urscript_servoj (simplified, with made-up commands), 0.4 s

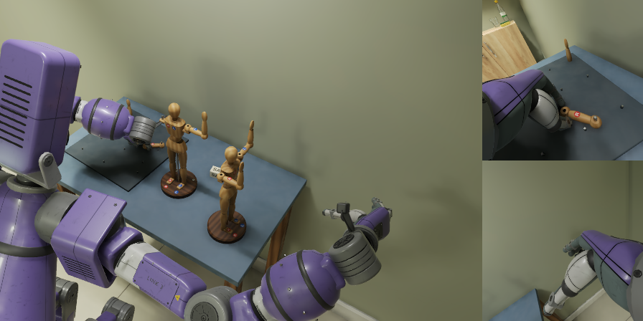R joints 131 111 -48 62 108 -80 29, 311 -695 359, 67 47 -57, 57 -82 0, 96, tips 15 -12 123, 21 106 124, 4 106 125, -13 107 122. L joints 130 7 -105 84 60 -98 152, 615 7 26, 28 -11 -95, -38 -92 0, 13, tips 15 -28 125, 15 -69 126, 6 -43 74, -10 -40 66. Torso joints 230. Base. Camera -340 -616 1094, 68 19 -71, 33 -94 6
right: servoj([2.2860, 1.9328, -0.8387, 1.0858, 1.8835, -1.4008, 0.5126])
right: rq_move(0)
right: set_thumb([0.015, -0.012, 0.123])
right: set_index([0.021, 0.106, 0.124])
right: set_middle([0.004, 0.106, 0.125])
right: set_ring([-0.013, 0.107, 0.122])
left: servoj([2.2651, 0.1233, -1.8363, 1.4748, 1.0408, -1.7160, 2.6593])
left: rq_move(221)
left: set_thumb([0.015, -0.028, 0.125])
left: set_index([0.015, -0.069, 0.126])
left: set_middle([0.006, -0.043, 0.074])
left: set_ring([-0.010, -0.040, 0.066])
set_torso([0.230])
set_base([0.000, 0.000, 0.0000])

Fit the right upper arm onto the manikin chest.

left: servoj([2.2630, 0.1224, -1.8371, 1.4734, 1.0370, -1.7134, 2.6607])
left: rq_move(255)
left: set_thumb([0.015, -0.034, 0.123])
left: set_index([0.016, -0.060, 0.125])
left: set_middle([0.006, -0.044, 0.074])
set_base([0.000, 0.000, -0.0001])
